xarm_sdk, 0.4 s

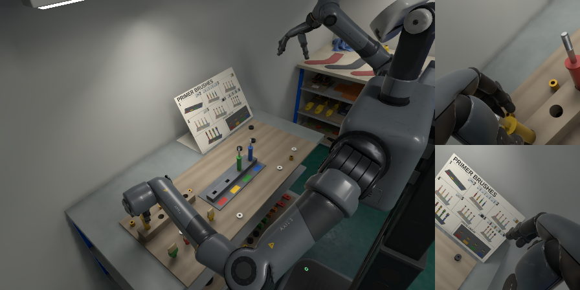R 465 -393 426, 0 0 -100, 100 0 0, 96, tips 17 -13 122, 29 106 123, 6 107 125, -18 107 121. L 616 410 114, 0 -1 -100, -96 27 0, 31, tips 17 -24 123, 26 -70 125, 6 -71 124, -13 -41 67. Camera 38 711 875, 48 -61 -63, -81 -58 -6
right.set_servo_cartesian([465.2, -392.6, 426.5, -180.0, 0.0, 90.0])
right.set_gripper_position(850)
right.move_thumb(16.8, -12.7, 121.9)
right.move_index(29.1, 106.0, 123.5)
right.move_middle(5.6, 107.0, 124.6)
right.move_ring(-18.0, 106.8, 121.1)
left.set_servo_cartesian([615.7, 409.6, 114.4, 180.0, -0.6, -105.9])
left.set_gripper_position(272)
left.move_thumb(17.0, -23.6, 123.5)
left.move_index(25.7, -70.4, 125.0)
left.move_middle(5.6, -71.2, 124.1)
left.move_ring(-13.1, -40.7, 66.6)

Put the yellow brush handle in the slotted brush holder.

right.set_servo_cartesian([464.9, -392.8, 426.5, -180.0, 0.0, 90.0])
left.set_servo_cartesian([615.6, 409.4, 98.2, 180.0, -0.5, -105.9])
left.set_gripper_position(183)
left.move_thumb(17.1, -28.9, 123.6)
left.move_index(24.7, -64.4, 124.1)
left.move_middle(5.6, -65.7, 124.3)
left.move_ring(-13.1, -39.6, 66.7)
